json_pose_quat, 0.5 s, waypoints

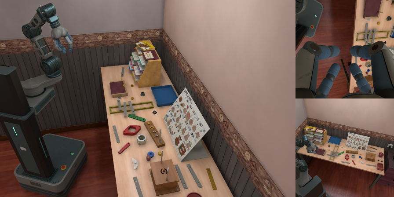R 159 -283 464, 3 -26 -96, -30 -92 24, 37, tips 0 -28 157, 28 0 157, 0 28 157, -28 0 157. Base. Camera -1117 -1172 1184, 77 20 -61, 26 -97 1
{"arm": {"position": [0.159, -0.283, 0.464], "rotation": [0.127, 0.980, -0.150, 0.036], "gripper": 0.037, "thumb": [0.000, -0.028, 0.157], "index": [0.028, 0.000, 0.157], "middle": [0.000, 0.028, 0.157], "ring": [-0.028, 0.000, 0.157]}, "base": [0.000, 0.000, 0.000]}

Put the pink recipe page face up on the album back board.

{"arm": {"position": [0.158, -0.284, 0.464], "rotation": [0.127, 0.980, -0.148, 0.036], "thumb": [0.000, -0.028, 0.158], "index": [0.028, 0.000, 0.158], "middle": [0.000, 0.028, 0.158], "ring": [-0.028, 0.000, 0.158]}, "base": [-0.018, -0.002, 0.245]}
